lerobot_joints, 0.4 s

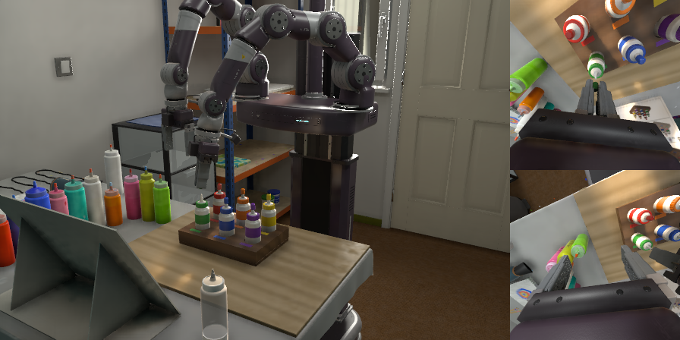R joints 7 16 31 109 0 24 0, 383 -229 247, -1 0 -100, 12 99 0, 92. L joints -35 39 32 76 0 22 0, 454 -84 184, 15 -11 -98, 57 82 0, 11. Torso joints 808. Base. Camera 1358 728 597, -78 -54 -30, -57 82 -1
{"right_j1.pos": 6.9, "right_j2.pos": 16.5, "right_j3.pos": 30.8, "right_j4.pos": 109.2, "right_j5.pos": 0.0, "right_j6.pos": 23.8, "right_j7.pos": -0.1, "right_grip.pos": 98, "left_j1.pos": -34.6, "left_j2.pos": 38.9, "left_j3.pos": 32.0, "left_j4.pos": 76.5, "left_j5.pos": 0.2, "left_j6.pos": 21.9, "left_j7.pos": -0.2, "left_grip.pos": 12, "t1.pos": 808.0, "forward.pos": 0.0, "left.pos": 0.0, "turn_left.pos": 0.0}

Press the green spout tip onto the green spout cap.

{"right_j1.pos": 6.9, "right_j2.pos": 16.4, "right_j3.pos": 30.8, "right_j4.pos": 109.2, "right_j5.pos": 0.0, "right_j6.pos": 23.7, "right_j7.pos": -0.1, "right_grip.pos": 98, "left_j1.pos": -34.5, "left_j2.pos": 42.2, "left_j3.pos": 32.7, "left_j4.pos": 74.7, "left_j5.pos": 0.2, "left_j6.pos": 19.5, "left_j7.pos": -0.3, "left_grip.pos": 0, "t1.pos": 807.9, "forward.pos": 0.1, "left.pos": -0.1, "turn_left.pos": 0.0}
